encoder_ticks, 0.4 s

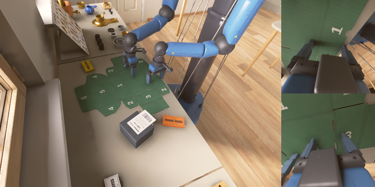R joints -16 6 81 0 -87 18, 456 -108 15, 1 0 -100, -4 -100 0, 84. L joints -33 -4 93 -1 -87 -53, 358 39 14, 3 0 -100, -100 -6 -3, 94. Torso joints 731. Base. Camera 829 586 710, -36 -53 -76, -86 51 5
1868,2121,2968,2048,1056,2254,84,1674,1999,3105,2037,1055,1441,94,731,0,0,2048

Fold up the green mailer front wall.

1869,2124,2948,2049,1070,2251,84,1715,1978,3128,2089,1104,1396,94,730,0,0,2048
